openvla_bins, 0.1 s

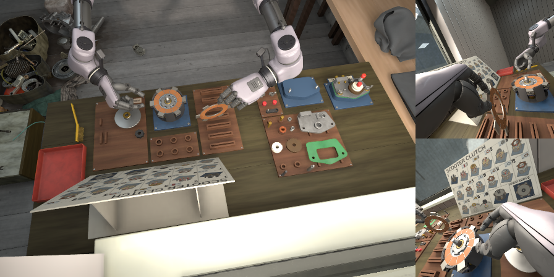R -236 -133 846, 86 13 50, 2 96 -29, 15, tips 15 26 124, 22 68 126, 5 44 74, -11 40 66, -27 38 60. L 54 -117 778, -55 42 72, 65 -33 68, 5, tips 14 -33 124, 22 -61 126, 5 -45 63, -12 -42 56, -28 -40 51. Base. Camera 814, 0 -42 -91

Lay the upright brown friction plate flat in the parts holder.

128 128 128 128 128 128 40 128 128 128 128 128 128 128 128 128 128 128 128 128 128 128 125 130 127 135 122 118 0 128 128 128 128 128 128 128 128 128 128 128 128 128 128 128 128 128 128
